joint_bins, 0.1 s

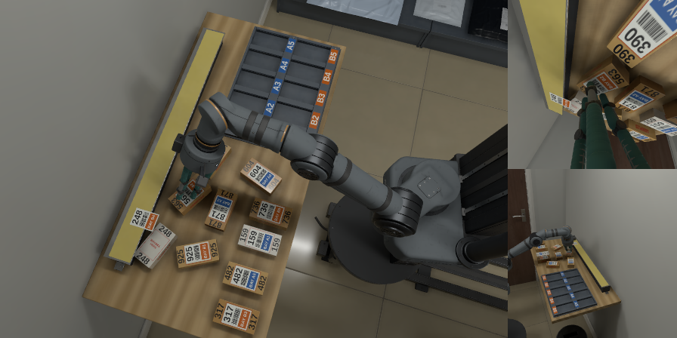R joints -42 57 51 35 -2 97 -6, 731 91 11, 32 38 -87, -56 -66 -50, 30. Torso joints 607. Camera 516 374 1028, 3 -34 -94, -99 -10 0

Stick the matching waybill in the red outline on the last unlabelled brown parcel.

125 131 130 129 130 125 128 59 128
